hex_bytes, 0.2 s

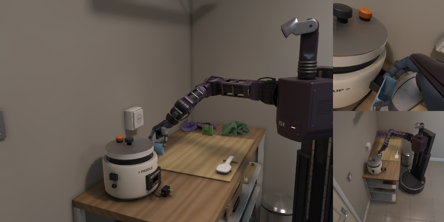R -51 429 1212, -12 94 -33, -93 1 36, 40, tips 12 11 104, 19 64 105, 5 64 105, -9 36 47, -19 35 42. Base. Camera 588, -1 22 97, 100 3 0

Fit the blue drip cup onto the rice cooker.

8879B88197B77FA8A6AF8800800800800800800800800800800800800800800800800800800
